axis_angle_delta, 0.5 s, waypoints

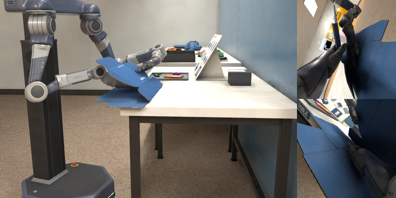R 397 67 733, 27 24 -93, 70 61 36, 29, tips 55 104 74, 27 143 97, 4 153 102, -17 145 98, -40 123 85. L 458 169 825, 35 -47 -81, 34 87 -35, 31, tips 57 -104 74, 28 -146 92, 4 -153 102, -18 -145 97, -40 -123 85. Base. Camera 1085 -1424 1090, -37 91 -21, 93 37 -1

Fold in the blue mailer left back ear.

right position: -0.3 -0.2 -1.0; rotation: -0.69 0.72 0.06 3.2; gripper: 1.4; thumb: 0.0 0.0 0.0; index: -0.1 -0.3 0.4; middle: 0.2 -0.9 0.9; ring: 0.0 -0.3 0.3; little: 0.0 0.0 0.0
left position: 6.4 1.5 3.5; rotation: 0.79 -0.41 -0.45 0.9; gripper: 3.0; thumb: -0.1 0.0 0.0; index: 0.4 0.1 0.0; middle: 0.0 0.1 0.1; little: 0.0 0.0 0.0
